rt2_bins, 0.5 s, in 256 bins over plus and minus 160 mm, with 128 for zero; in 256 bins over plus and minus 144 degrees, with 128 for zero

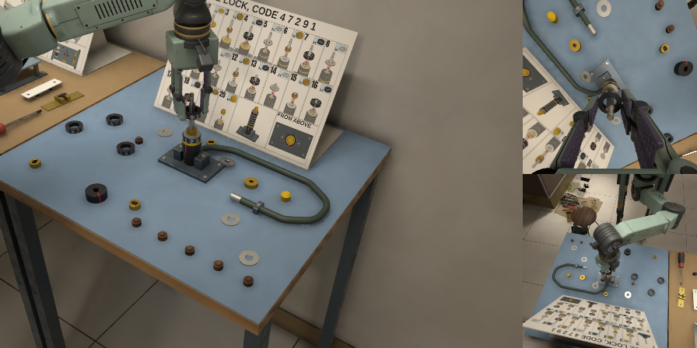R 798 -96 143, 0 0 -100, -82 57 0, 36. Base. Camera 80 -643 679, 70 37 -61, 52 -85 8

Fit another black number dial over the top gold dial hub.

0 128 128 97 128 128 128 190 128 128 128
